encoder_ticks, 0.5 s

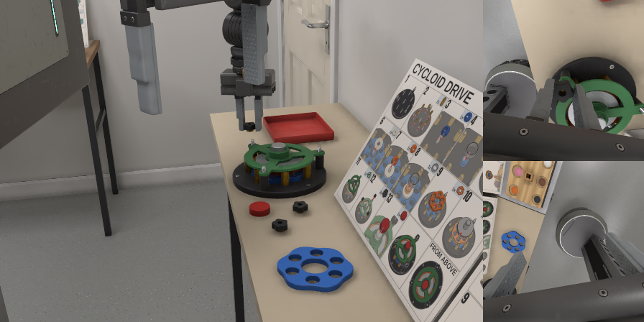R joints 145 28 -122 130 -58 35 -131, 395 -204 377, 0 0 -100, -66 -76 0, 110. L joints 92 79 -112 119 -72 -9 30, 353 494 96, 1 0 -100, 99 -14 1, 26. Torso joints 796. Base. Camera 491 -701 511, -12 91 -38, 99 11 -5
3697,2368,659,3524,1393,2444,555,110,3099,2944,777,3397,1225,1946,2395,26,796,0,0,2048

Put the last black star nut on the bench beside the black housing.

3697,2370,658,3524,1393,2443,553,110,3000,2974,720,3303,1378,1915,2179,0,796,0,0,2048
